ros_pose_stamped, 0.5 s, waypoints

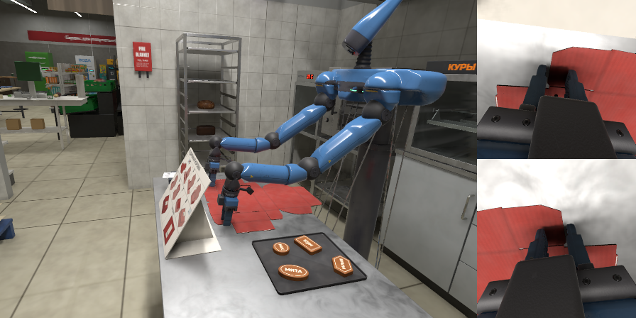R 715 -176 816, 11 10 -99, 3 -99 -10, 31. L 704 222 816, 11 -10 -99, 4 -99 10, 30. Base. Camera 890 1221 1398, -21 -93 -30, -98 21 4
right_pose: {position: {x: 0.7147, y: -0.1761, z: 0.8159}, orientation: {x: -0.997, y: -0.013, z: -0.055, w: 0.051}}
right_gripper: {position: 0.0307}
left_pose: {position: {x: 0.7043, y: 0.2220, z: 0.8158}, orientation: {x: 0.997, y: 0.021, z: 0.052, w: 0.050}}
left_gripper: {position: 0.0303}
base: {forward: 0.0000, left: 0.0000, turn_left: 0.000}

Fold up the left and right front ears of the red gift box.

right_pose: {position: {x: 0.7146, y: -0.1654, z: 0.8297}, orientation: {x: -0.997, y: -0.009, z: -0.051, w: 0.053}}
right_gripper: {position: 0.0299}
left_pose: {position: {x: 0.7052, y: 0.2101, z: 0.8292}, orientation: {x: 0.997, y: 0.016, z: 0.050, w: 0.050}}
left_gripper: {position: 0.0295}
base: {forward: 0.0000, left: -0.0001, turn_left: -0.001}
